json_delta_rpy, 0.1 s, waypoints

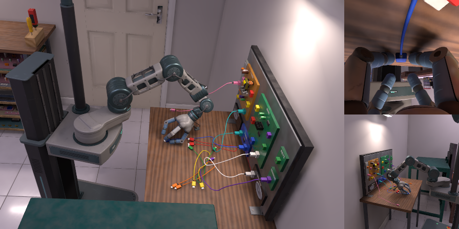R 398 184 31, -63 -37 -68, -6 -85 52, 41, tips 0 -30 157, 30 0 157, 0 30 157, -30 0 157. Base. Camera 528 -918 1068, -9 78 -62, 98 18 9

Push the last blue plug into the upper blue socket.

{"arm": {"position": {"x": -0.6, "y": 0.3, "z": -2.7}, "rotation": {"roll": 0.5, "pitch": 0.3, "yaw": -0.5}, "grip": 0.00, "thumb": {"thumb_x": 0.0, "thumb_y": 36.3, "thumb_z": -23.0}, "index": {"index_x": -51.4, "index_y": 0.0, "index_z": -37.6}, "middle": {"middle_x": 0.0, "middle_y": -51.2, "middle_z": -38.9}, "ring": {"ring_x": 50.9, "ring_y": 0.0, "ring_z": -37.8}}, "base": {"forward": -0.1, "left": 0.0, "turn_left": 0.0}}
